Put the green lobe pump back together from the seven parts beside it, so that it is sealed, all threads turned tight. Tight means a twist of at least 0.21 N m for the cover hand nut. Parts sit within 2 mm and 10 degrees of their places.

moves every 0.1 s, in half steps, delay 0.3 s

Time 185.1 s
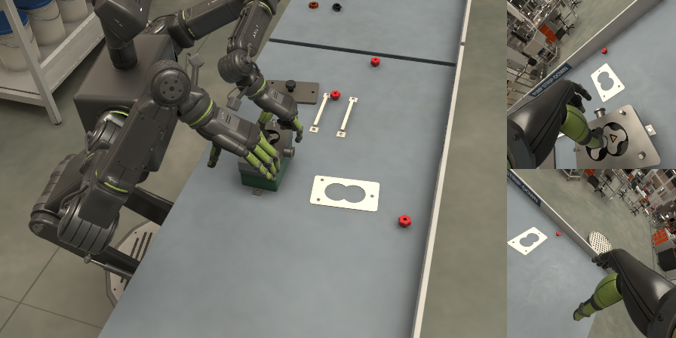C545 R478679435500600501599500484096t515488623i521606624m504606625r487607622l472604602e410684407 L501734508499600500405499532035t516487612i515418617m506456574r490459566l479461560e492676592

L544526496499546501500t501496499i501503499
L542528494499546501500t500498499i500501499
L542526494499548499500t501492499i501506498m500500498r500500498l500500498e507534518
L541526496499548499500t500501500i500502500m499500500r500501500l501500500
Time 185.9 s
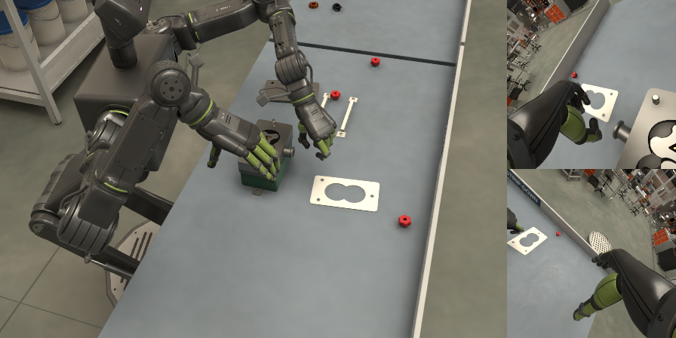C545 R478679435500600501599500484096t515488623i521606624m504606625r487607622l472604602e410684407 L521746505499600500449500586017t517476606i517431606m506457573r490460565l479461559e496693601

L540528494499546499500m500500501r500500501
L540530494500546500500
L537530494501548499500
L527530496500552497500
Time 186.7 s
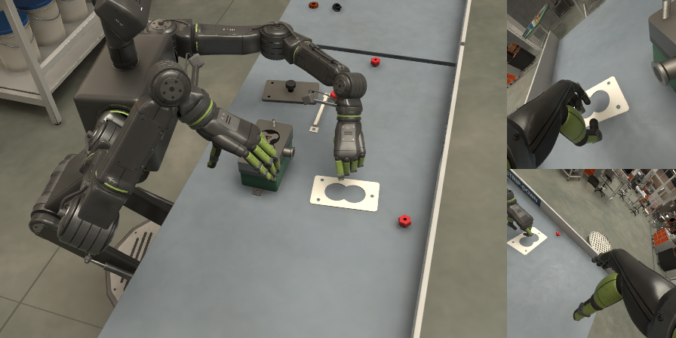C545 R478679435500600501599500484096t515488623i521606624m504606625r487607622l472604602e410684407 L537761502499600500518500598018t517476606i517430608m506457574r490460566l478461560e498713583

hold
L500498503500500500500
hold
L499506501
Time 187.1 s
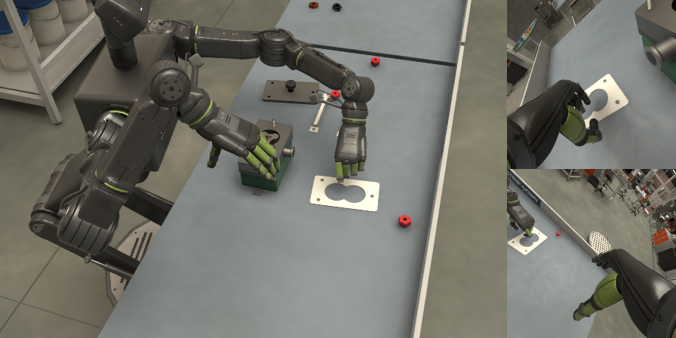C545 R478679435500600501599500484096t515488623i521606624m504606625r487607622l472604602e410684407 L537761502500600500523500597018t517476606i517430608m506457574r490460566l478461560e498714582

L497520503
L497530503e497508503
L497530503e499512499
L499524501e497514497
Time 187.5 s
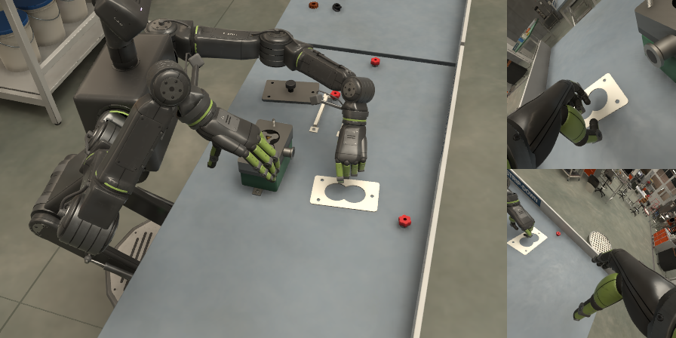C545 R478679435500600501599500484096t515488623i521606624m504606625r487607622l472604602e410684407 L537764502499600500523500597018t517476606i517430608m506457574r490460566l478461560e498715581

L497522503
L497514503
hold
hold
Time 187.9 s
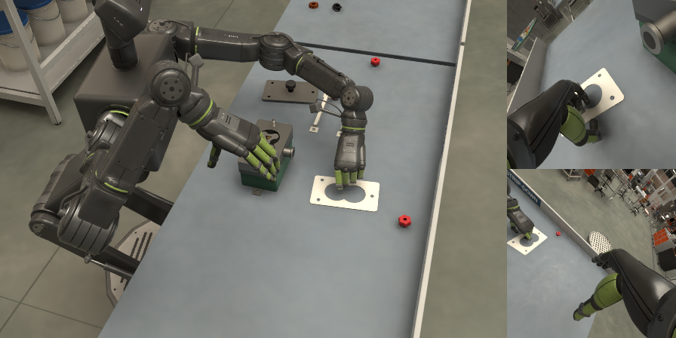C545 R478679435500600501599500484096t515488623i521606624m504606625r487607622l472604602e410684407 L537770502500600500523500597018t517476606i517430608m506457574r490460566l478461560e498718581

Lt501495500i501505500
hold
Li501505500
Li500505500
Lt500499500i500505500
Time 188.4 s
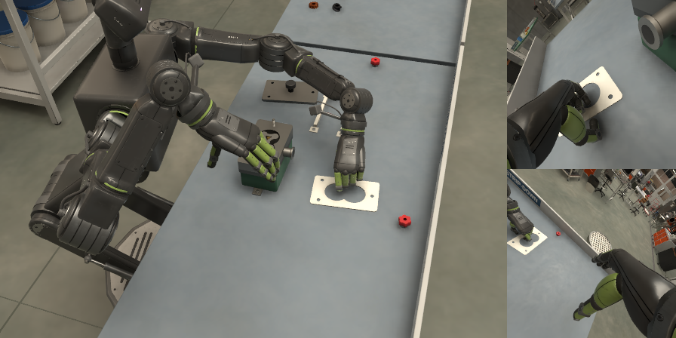C545 R478679435500600501599500484096t515488623i521606624m504606625r487607622l472604602e410684407 L537771502500600500523500597013t517473606i518433608m506457574r490460566l478461560e498718581

Lt500498500i500505500
Lt500497500i501505500
Lt500498500i500501500
Lt500497498i500503498m500500499r500500499l501500499
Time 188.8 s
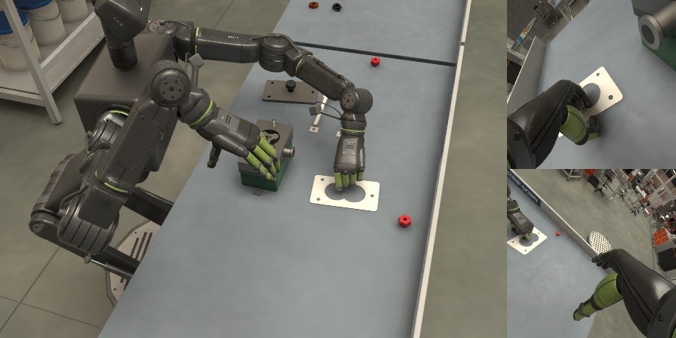C545 R478679435500600501599500484096t515488623i521606624m504606625r487607622l472604602e410684407 L537771502500600500523500597008t517471606i518439608m506457574r490460566l478461560e498718581

Lt500494497i501506496m500500497r500500497l501500497
Lt501492496i502509495
Li502510495m500500497r500500497
Lt501491496i502511495m500500497r500500497l501500498
Lm500500497l501500498
Lm500500497r500500497l500500498
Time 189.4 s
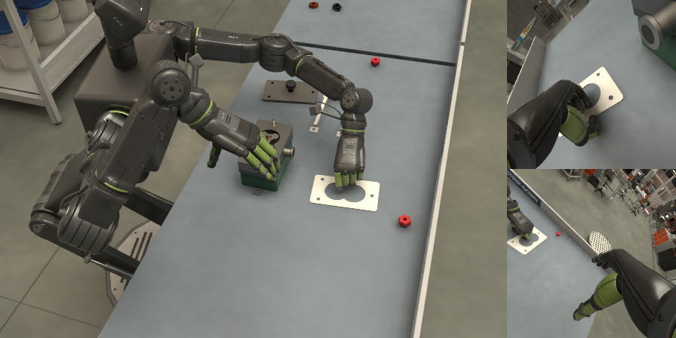C545 R478679435500600501599500484096t515488623i521606624m504606625r487607622l472604602e410684407 L537771502500600500523500597008t518470607i518438608m506457571r490460563l479461557e498718581

Lm500500497l501501501
hold
Lm500500499
Ll501501501
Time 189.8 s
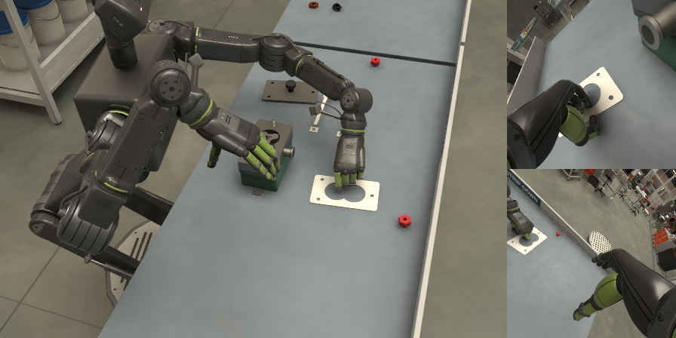C545 R478679435500600501599500484096t515488623i521606624m504606625r487607622l472604602e410684407 L537770502500600500523500597008t518470607i518438608m506456568r490460560l479461555e498718581

hold
Ll501501501
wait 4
L499492501501498499500
L499484501
L497478503499494499500
L496476504499486499500
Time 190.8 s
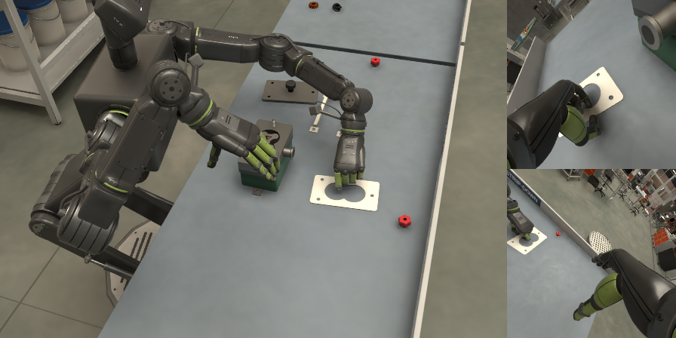C545 R478679435500600501599500484096t515488623i521606624m504606625r487607622l472604602e410684407 L537770502500600501522499598007t518470607i518438608m506456566r490460560l480463557e498718581

L489472506500476500500
L480466509500468500500
L472458511500462500500
Re500500500 L463450514500458500500e499446558
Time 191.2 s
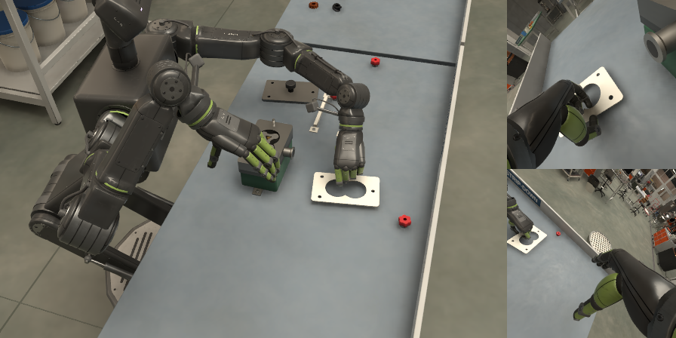C545 R478679435500600501599500484096t515488623i521606624m504606625r487607622l472604602e410684407 L536765503500600501512499599007t518470607i518438609m506456566r490460560l480463557e498715586

L458448517497454500500
L456448516497454500500
L456448516499456501500
L455448517501454501500
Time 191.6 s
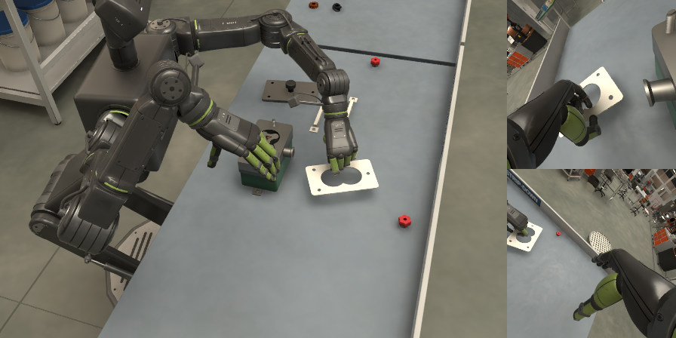C545 R478679435500600501599500484096t515488623i521606624m504606625r487607622l472604602e410684407 L529755505501600500481500598007t518470607i518438609m506456566r490460560l480463557e498704599

L455450517501454501500
L453452519500454500500
L451454519500454500500e484444504
L448458519500454500500e483444497
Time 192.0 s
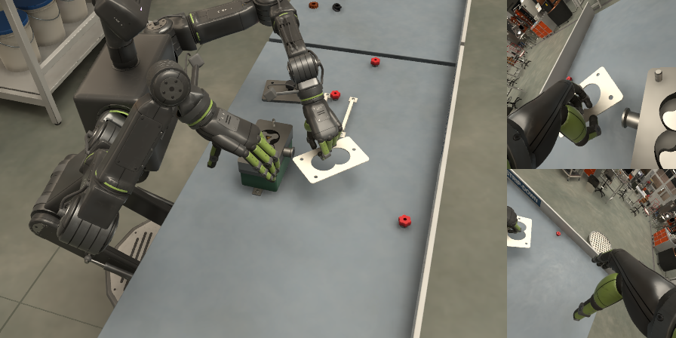C545 R478679435500600501599500484096t515488623i521606624m504606625r487607622l472604602e410684407 L520744508500600500449500586007t518470607i518438609m506456566r490460560l480463557e496692605

L444466520500454500500e484450490
L439474522500456500500e486456486
L441486520500458500500e489462480
L444496520500460500500e490468473
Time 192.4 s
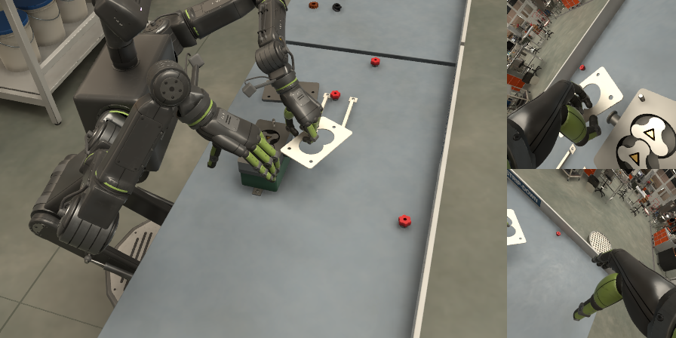C545 R478679435500600501599500484096t515488623i521606624m504606625r487607622l472604602e410684407 L508736512500600500423500564007t518470607i518438609m506456566r490460560l480463557e492680605

L456502516500468500500
L472504511500478500500
L486504506
L496500504499496501500
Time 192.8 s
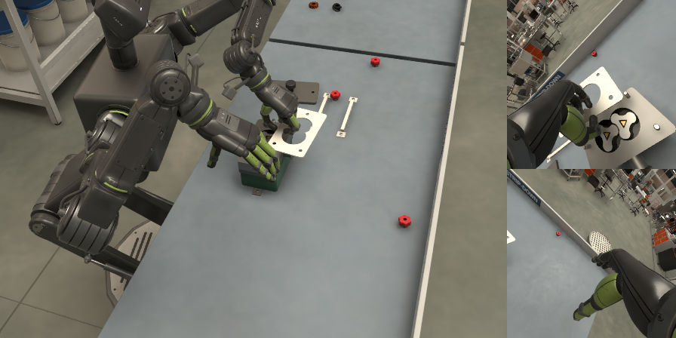C545 R478679435500600501599500484096t515488623i521606624m504606625r487607622l472604602e410684407 L497734516501600500408501540007t518470607i518438609m506456566r490460560l480463557e490673601

hold
L499498501500500500500
L496498501
L482496502503500500500
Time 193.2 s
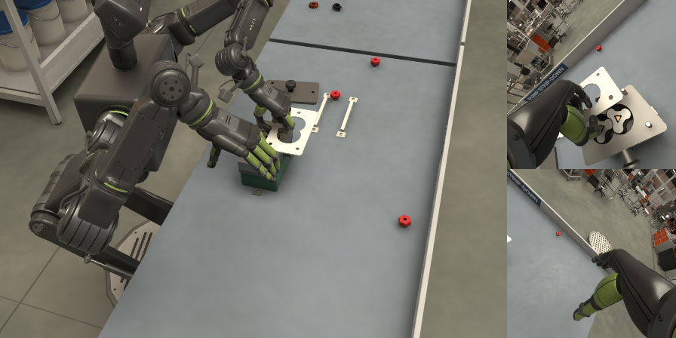C545 R478679435500600501599500484096t515488623i521606624m504606625r487607622l472604602e410684407 L495735517500600499406500535007t518470607i518438609m506456566r490460560l480463557e490673600

L463496500
L448496499501500499500
L439498499501500499500
L442500499503500500500
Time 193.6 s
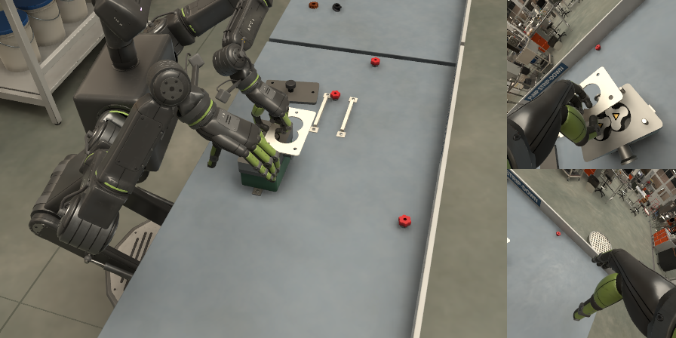C545 R478679435500600501599500484096t515488623i521606624m504606625r487607622l472604602e410684407 L491735516500600501406499535007t518470607i518438609m506456566r490460560l480463557e489672597

L453504499503500500500e491482469
L473510499
L490514501
L500514503
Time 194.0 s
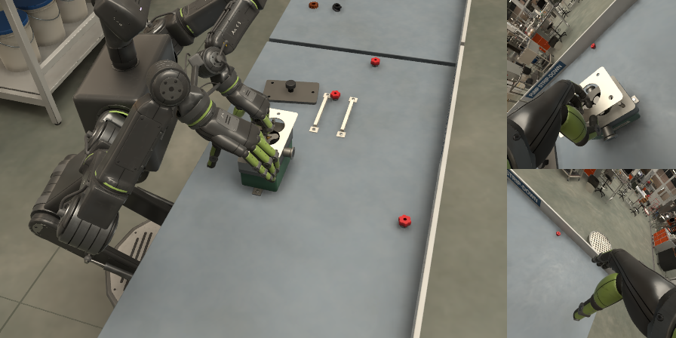C545 R478679435500600501599500484096t515488623i521606624m504606625r487607622l472604602e410684407 L479735516500600502406499535007t518470607i518438609m506456566r490460560l480463557e488668591

L500514503
L500514503
L499514501
L499518501
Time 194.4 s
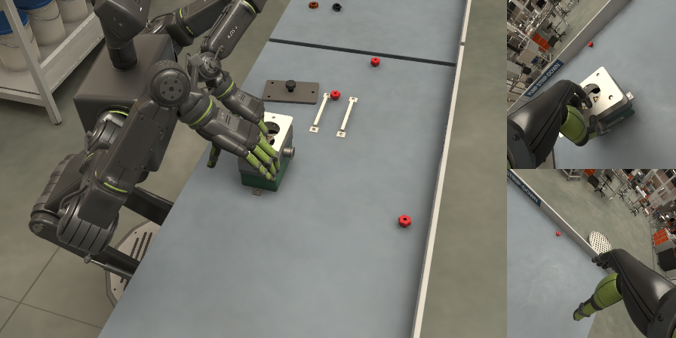C545 R478679435500600501599500484096t515488623i521606624m504606625r487607622l472604602e410684407 L478739516500600503406499535007t518470607i518438609m506456566r490460560l480463557e488669589

L499520501
L500512503
hold
hold
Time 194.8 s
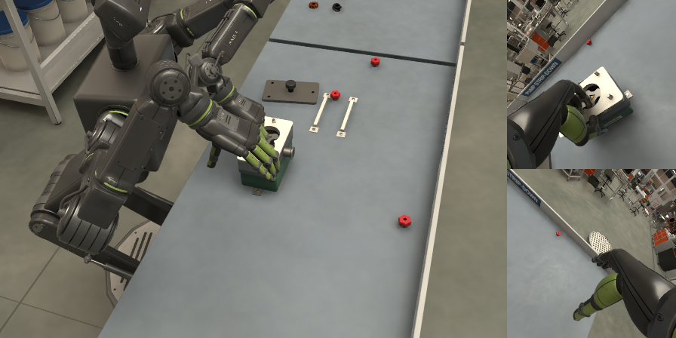C545 R478679435500600501599500484096t515488623i521606624m504606625r487607622l472604602e410684407 L478743515500600503406499535007t518470607i518438609m506456566r490460560l480463557e490671588

hold
L499498501t500495498i501506498l500501501
Lt499500500i500501500l500500501
Lt500502500i500498500l500499500
Lt500505500i500495499l500499500
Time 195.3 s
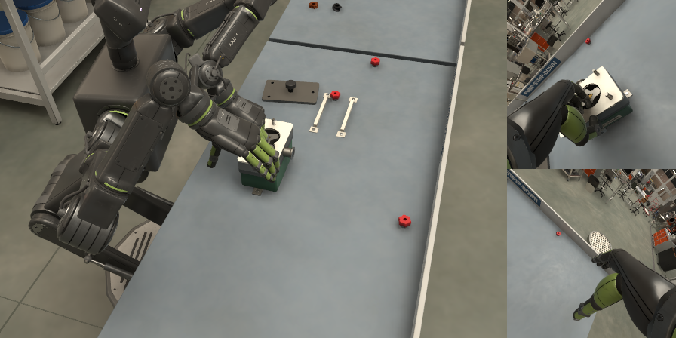C545 R478679435500600501599500484096t515488623i521606624m504606625r487607622l472604602e410684407 L478744516500600503406499535007t518470607i518439609m506456566r490460560l480463557e490672588

Lt500508501i499491500m500500502r500500502
Lt500504500i499493500m500500505r500500503l500499501
Lt499501499i499496500m500500506r500500504
Lm500500505r500499503l500499501
